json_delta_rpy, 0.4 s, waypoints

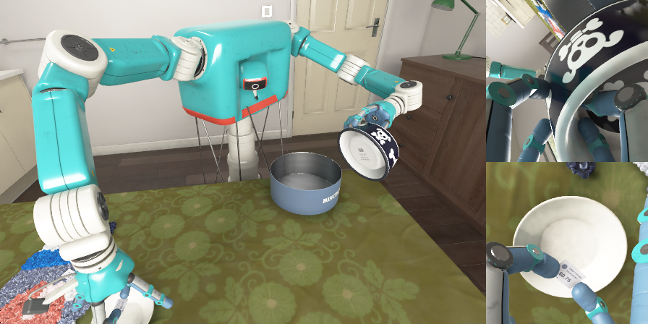R 343 -712 800, 0 -2 -100, -65 76 -2, 19, tips 0 -17 111, 82 0 119, 0 15 111, -83 0 119. L 496 -67 924, -34 -90 -27, 5 27 -96, 31, tips 0 18 120, 27 0 123, 0 -26 124, -22 0 122. Camera 692 -745 1235, -58 63 -52, 76 65 -7

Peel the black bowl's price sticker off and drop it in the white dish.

{"right": {"position": {"x": -0.4, "y": 1.2, "z": -6.8}, "grip": 0.20, "thumb": {"thumb_x": 0.0, "thumb_y": -3.3, "thumb_z": 0.3}, "index": {"index_x": 1.0, "index_y": 0.0, "index_z": 0.0}, "middle": {"middle_x": 0.0, "middle_y": 3.9, "middle_z": -0.1}, "ring": {"ring_x": 0.1, "ring_y": 0.0, "ring_z": -0.3}}, "left": {"position": {"x": 0.0, "y": 0.2, "z": 0.6}, "rotation": {"roll": 0.0, "pitch": -0.2, "yaw": 0.0}, "grip": 0.13, "thumb": {"thumb_x": 0.0, "thumb_y": -17.8, "thumb_z": -10.8}, "index": {"index_x": -36.1, "index_y": 0.0, "index_z": -22.0}, "middle": {"middle_x": 0.0, "middle_y": 37.8, "middle_z": -25.1}, "ring": {"ring_x": 33.2, "ring_y": 0.0, "ring_z": -23.2}}}
